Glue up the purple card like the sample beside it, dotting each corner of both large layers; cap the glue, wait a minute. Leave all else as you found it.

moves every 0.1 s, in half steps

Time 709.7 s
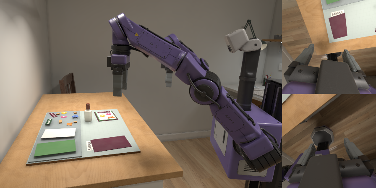C514 R538558529500600500509500600094e593539581 L482546432500600500509500600094e552535416

hold
R500496500 L500496500
R500488500e500490500 L500488500e500488500
R500476500e500476500 L500476500e502476500
R500464500e500462502 L500462500e504458497
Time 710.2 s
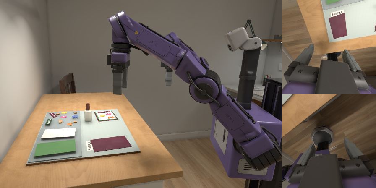C514 R537555529500600500509500600094e593537580 L482544432500600500509500600094e552534416

R502452500e500452500 L500450500e498454500
R502440500e502442498 L500438500e493454504
R500432500e503436493 L500432500e495450505
R500432500e503436495 L500432500e497446505
R500436500e501438496 L500436500e500444502
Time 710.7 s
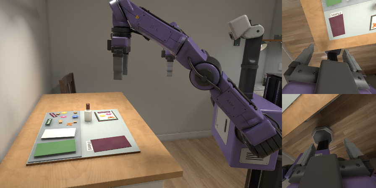C514 R538542529500600500509500600094e593525580 L483531432499600500509500600094e551524417

R500440500e500442500 L498440500e500444500
R500442500e500444500 L498442500e500444500
R500440500e500442500 L498440500e500442500
R500442500e500442500 L500440500e500442500
R500442500e500442500 L500440500e500442498
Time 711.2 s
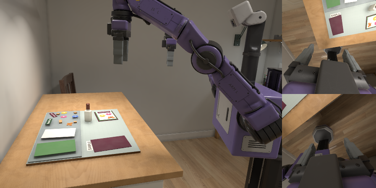C514 R538530529500600500509500600094e593513580 L483518432499600500509500600094e551511417

R502442500e500442500 L500440500e500442498
R500444500e500444500 L498442500e500444498
R500442500e500444500 L498442500e500444498
R500442500e500442500 L498440500e500444500
R500440500e500442498 L500438500e500442500
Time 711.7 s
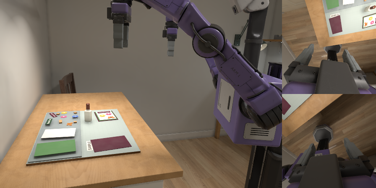C514 R538518529500600500509500600094e593500580 L483506432499600500509500600094e551499417

R500442500e500442500 L500440500e500442500
R500446498e498444500 L500444500e500444498
R500454498e497450505 L498454500e505436493
R500466500e497462505 L498466498e507448493
R500480500 L500480498e505466495
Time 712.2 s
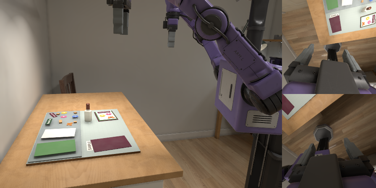C514 R538508528500600500509500600094e593489580 L482496432500600500509500600094e552486416

Le502488500
hold
hold
L500498500
hold
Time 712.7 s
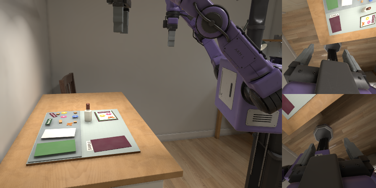C514 R537507528500600500509500600094e593488581 L482495432500600500509500600094e552485416

hold
hold
R500504498497498496500
R499512494491494494500
R498522488483488489500
R496530482476484484500
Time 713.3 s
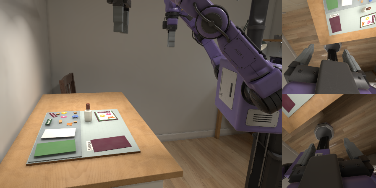C514 R537508528502600497507503600094e592489582 L483495432500600500509500600094e552485416

R496538478469480480500
R495544475463478477500
R494550473454476475500e463562530
R494550473446474474500e464574534
R494550473440476476500e467584537
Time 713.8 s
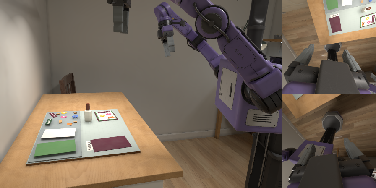C514 R536518522522593470493532595094e585500587 L482495432500600500509500600094e552485416

R491548477434480477500e477588537
R490546480430484478500e485592536
R485544487427490480500e495596536
R480540494425498485500e507596535
R472540504426506489500e517596533
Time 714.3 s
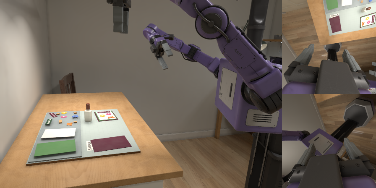C514 R534527518539567437491571570094e582519594 L482495432500600500509500600094e552485416

R468540513429514492500e529590531
R464544522432522496500e539584529
R461546530438528498500e548574525
R459550539447534501500e553562522
R458554545455536501500e556550515
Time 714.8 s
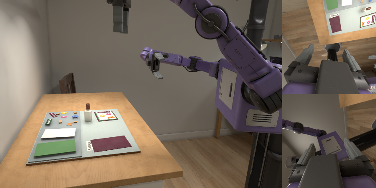C514 R526537523528522407501597523094e590536600 L482495432500600500509500600094e552485416

R459556549464540503500e556538515
R463558550472540504500e555528511
R468556552480540504500e553520510
R473554548486536503500e547512509
R477550546491532504500e540506504
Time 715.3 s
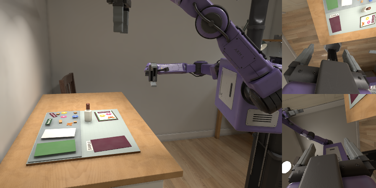C514 R518549534500502400502600502094e601542603 L482495432500600500509500600094e552485416

R481546539495528503500e534502505
R484538534498524502500
R491530524500518502500
R493518518500512502500
R498510509
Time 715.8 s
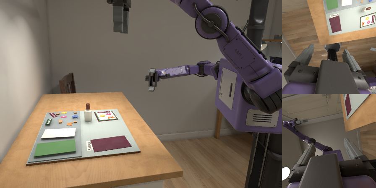C514 R515557541484500401500600500094e606542603 L482495432500600500509500600094e552485416

hold
hold
hold
hold
L498508500500498498500
L493528504501492494500
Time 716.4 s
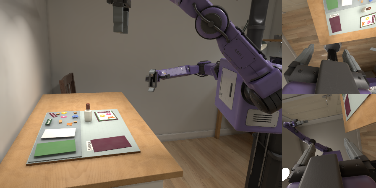C514 R515557541483500401500600500094e607542603 L482496432500600500509500600094e552485416

L485560507502482487500e490506490
L476596513501474484500e484512483
L469628517500466482500e479518478
L466656523496464482500e473528477
L465676528495462485500e469536478
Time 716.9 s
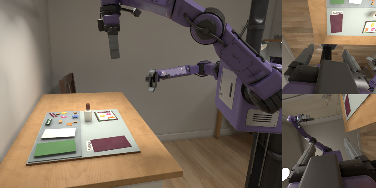C514 R515557541483500401500600500094e607542603 L478516435511599501490500600094e548488413

R500500500 L468690531492466491500e466538474
L472696534492472500500e468540472
L479692539493482507500e471538469
L486678544495490515500e474536471
L491656547498498519500e478536472
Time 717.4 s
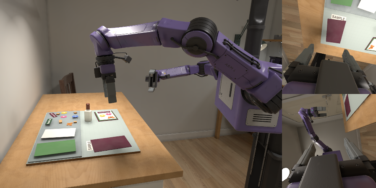C514 R515557541483500401500600500094e607542603 L472556442513599498472506596094e541497408

L495630548502502520500e481532475
L499600545506506519500e483528477
L501570536505506515500e490518482
L503540524
L500518512503502505500
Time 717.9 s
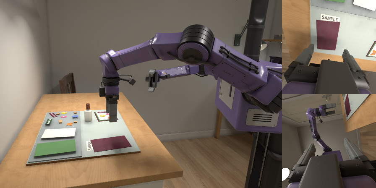C514 R515557541483500401500600500094e607542603 L472577451501600499474501597094e538502404

hold
hold
hold
B501500500
B509500499
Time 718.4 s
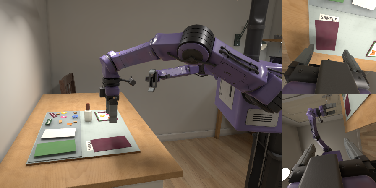C514 R515557541483500401500600500094e607542603 L472578452500600500474500597094e538503404

B523500496
B539500494
B551500491
B560499490
B564499489
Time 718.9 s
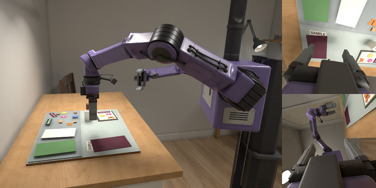C514 R497557545481500402500600500094e590542606 L452578457500600500476500597094e517503407

B563499490
B557500493
B548500493
B535500495
L506496499 B519500495
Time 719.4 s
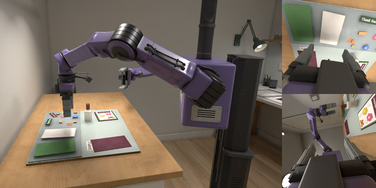C514 R472558552478500402500600500094e568542610 L425578465500600500479500598094e489503413

hold
hold
hold
hold
hold
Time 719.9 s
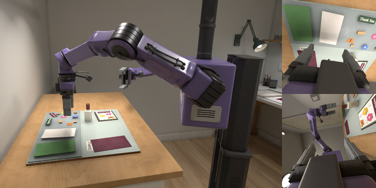C514 R472557552478500403500600500094e567542610 L424577465500600500479500598094e488502414

hold
hold
hold
E490509
E465531
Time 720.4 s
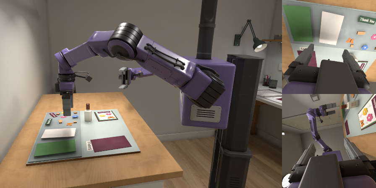C514 R472557552478500403500600500094e567542610 L424578465500600500479500598094e488502414

E436559
E415578
E416577
E439555
hold
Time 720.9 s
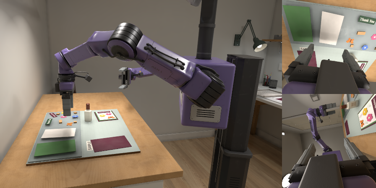C514 R472557552478500403500600500094e567542610 L424577465500600500479500598094e488502414

hold
hold
hold
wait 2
L502518499
L502538499
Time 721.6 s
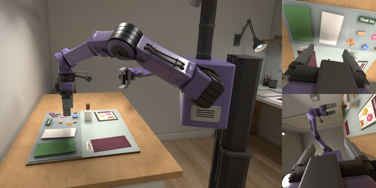C514 R472557552478500403500600500094e567542610 L424578465500600500479500598094e488503414

L505576496
L505598496
L505602496
L503586498e483538501
L502564499
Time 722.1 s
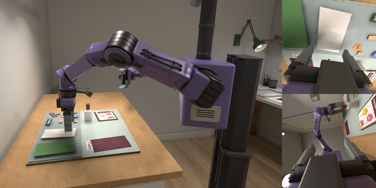C514 R472557552478500403500600500094e567542610 L425596465500600500479500598094e484509415

L502546499
L502528499
hold
hold
hold
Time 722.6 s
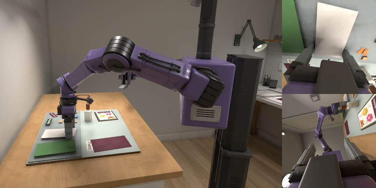C514 R472557552478500403500600500094e567542610 L425602465500600500479500598094e483512415

hold
L500498500500500500497
hold
hold
L500500500500500500497
hold
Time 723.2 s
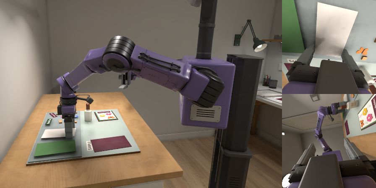C514 R472557552478500403500600500094e567542610 L425602465500600500479500598088e483512415

L499500498500500500497
hold
L500500500500500500497
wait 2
L500490500
L500474500
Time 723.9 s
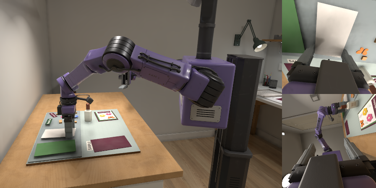C514 R472557552478500403500600500094e567542610 L425602465500600500479500598086e483512415

L500442500
L502408499
L509382505508502501500e525448470
L524376514523504500500e530448444
L541396527541508501500e531462413
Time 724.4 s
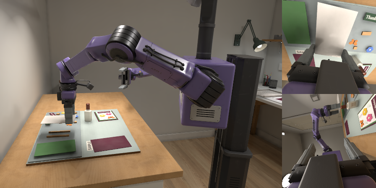C514 R472557552478500402500600500094e567542610 L426584466499600504480496598086e487503411

L557428537558510500500
R498500491 L570456545571512501500
R494500476 L576470550577514501500
R491502449500498500500 L579472550580514502500
R485502418500496500500 L579472550580514502500
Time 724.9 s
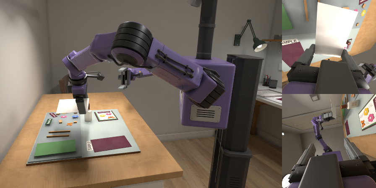C514 R472557550478500402500600500094e566542610 L439573474500589545488456589086e494504386

R480504392500494500500 L578470549580514502500e524594393
R476504374500494500500 L578470546580514502500e524610406
R475504370500494500500 L579468543580514502500
R474504368500496500500 L579466540580514502500
R477504372500496500500 L578466539580514502500
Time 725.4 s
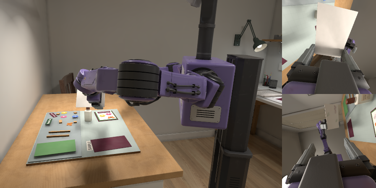C514 R467558524483499402500600499094e554548608 L457565485507546588497412546086e499525367

R478504373501496502500e425532472 L577466534578512503500
R480504389500496500500 L566470527570510502500
R482502415500496500500 L550476519554508501500
R490502447 L533486513536504500500
R494502476
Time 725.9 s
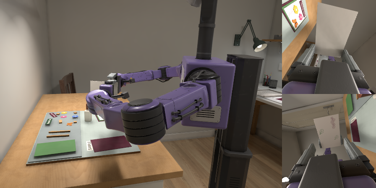C514 R463559503486499401499600499094e541553602 L469560490514505599500400505086e502546363

L508498504
hold
L500500500502502499500
hold
hold
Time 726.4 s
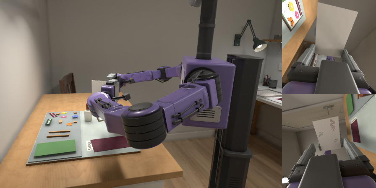C514 R463559502486499401500600499094e540553602 L471559491514500599500400500086e502547363

hold
R499500486
R497500470
R493500452
R492498448
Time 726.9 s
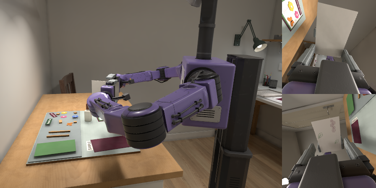C514 R462559499486499401500600499094e538554601 L471559491515500599500400500086e502547363

R493498452
R495500464
R499500478
hold
hold
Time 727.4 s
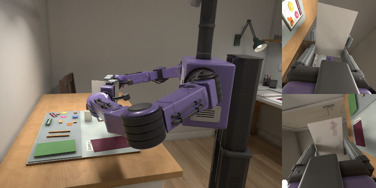C514 R461559490486499401500600499094e534555598 L471559491515500599500400500086e502547363

R500500500
R498500501500500500497
hold
R500500500500500500497
R502500499500500500497
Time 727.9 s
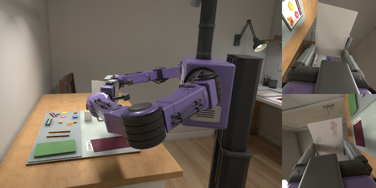C514 R461559490486499401500600499088e533555598 L471559491515500599500400500086e502547363

R502500499500500500497
R500500500500500500497
hold
hold
R500498500500500500497
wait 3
L500500500500500500508
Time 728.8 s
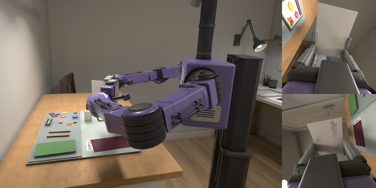C514 R461559490486500401500600500086e533554598 L471559491515499599500400499086e502547363

hold
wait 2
L502500499
L500500487
L498500471
L490500442
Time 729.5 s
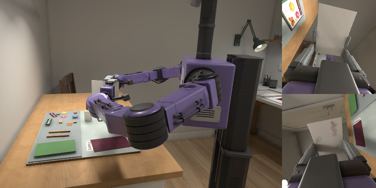C514 R461559491486499401500600499086e533554598 L470559489515500599500400500094e503547362

R500502500503500500500 L482500415500500500497
R501504502512500499500 L468500396
R501508504525500496500 L457500389500500500497
R502514509545500493500e492432509 L449500388500500500497
R501518514561500491500e488406507 L444500389500500500497
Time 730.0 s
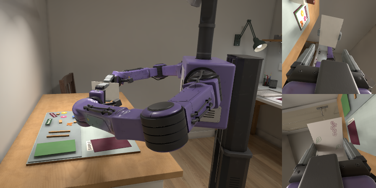C514 R461561491486516402502599516086e533549599 L463559466514500599500400500087e513544354

R499522518573500489500e480394497 L444500392500500500497e519492488
R499522521575500490500e476390486 L447500399498502501497e518500491
R500522523578500490500e470394475 L459500421498500501497
R501520527578502490500 L470500445500500500497
R502518529578502490500 L484500472500500500497
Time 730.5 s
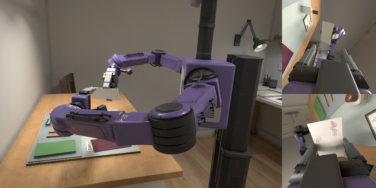C514 R461565496489566425509576565086e528527596 L454559449514500599500400500079e517543352

R502516532577502489500 L493500488500500500497
R500514533577502489500 L499500498500500500497
R500512533577502489500e460410419 L500500500500500500497
R502510532577500489500e460418409 L500500500500500500497
R503508530575500490500e463426403 L500500500500500500497
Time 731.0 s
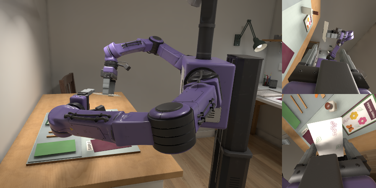C514 R461568503495596472514528595086e521507582 L453559448514500599500400500072e517543352

R502506526564500491500e470440412 L500500500500500500497
R503504520549500492500e479458427 L500500500500500500497
R501502512529500495500 L500500500500500500497
L501500502500500500497
R501500502 L501498502500500500497
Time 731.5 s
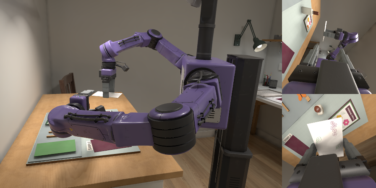C514 R461569506499600500515500599086e516499568 L453559448514500599500400500064e517544352

L501498502500500500497
L500498500500500500497
R502500499 L500500500500500500497
L500500500500500500497
R502502499 L500500500500500500497
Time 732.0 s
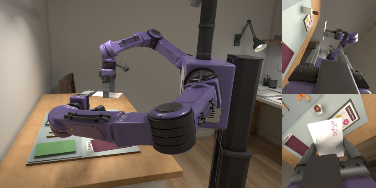C514 R462569506499600500514500599086e516498568 L453559448514500599500400500057e517544352

L500500500500500500497
L500500500500500500497
L500500500500500500497
hold
hold
B500500503
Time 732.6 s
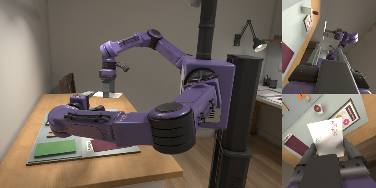C514 R462569506499600500514500599086e516499568 L453559448514500599500400500052e517544352

B500500513
B500500527
R500500497 L502500496 B500500543
R501498494 B500500556
B500500567
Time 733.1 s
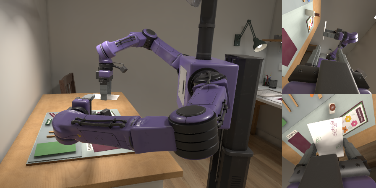C514 R459569494499600499504501600086e507499561 L456559435504500600500400500052e530544346

B500500575
R501500497 L502500499 B500500579
B500500581
B500500580
B500500576
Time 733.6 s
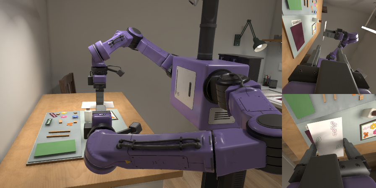C514 R458569461500600500477500597086e486498539 L471559404477500597500400500052e566544338

B500500569
B500500559
R499500504 B500500547
L498498502 B500500532
R498500504 B500500517
